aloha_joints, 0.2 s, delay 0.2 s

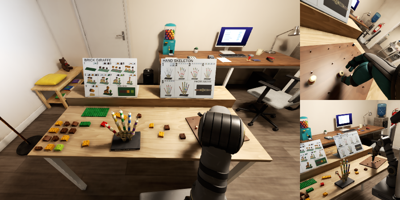R joints 7 24 -27 111 -13 13 47, 473 -269 816, 12 7 -99, 48 -88 0, 24, tips 13 21 105, 20 58 105, 6 58 105. Torso joints 431. Base. Camera 26 152 1416, 78 -6 -62, -7 -100 0
[0.115, 0.415, -0.478, 1.929, -0.221, 0.226, 0.824, 0.30, 0.013, 0.021, 0.105, 0.020, 0.058, 0.105, 0.006, 0.058, 0.105, 0.431, 0.000, 0.000, 0.000]

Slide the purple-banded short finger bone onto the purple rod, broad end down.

[0.101, 0.426, -0.491, 1.926, -0.222, 0.224, 0.839, 0.30, 0.013, 0.022, 0.105, 0.020, 0.058, 0.105, 0.006, 0.058, 0.105, 0.431, 0.000, 0.000, 0.000]
